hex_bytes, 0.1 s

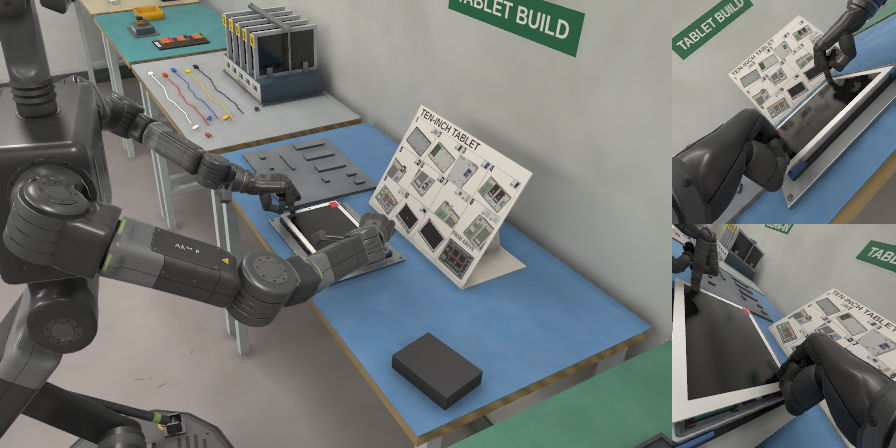R 86 843 1209, 10 88 46, 19 -47 86, 0, tips 21 44 80, 17 48 125, 6 43 75, -10 40 66, -22 39 60. L -103 840 1340, 47 88 6, -87 48 -12, 0, tips 21 -44 80, 17 -47 124, 6 -44 74, -10 -40 66, -22 -39 60. Base. Camera 878, 0 55 84, 100 -1 0

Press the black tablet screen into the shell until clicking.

7E4813812800800800FFF8008008008008008008008008008008008008008008007F07ED808800800800FFF800800800800800800800800800800800800800800800800800800
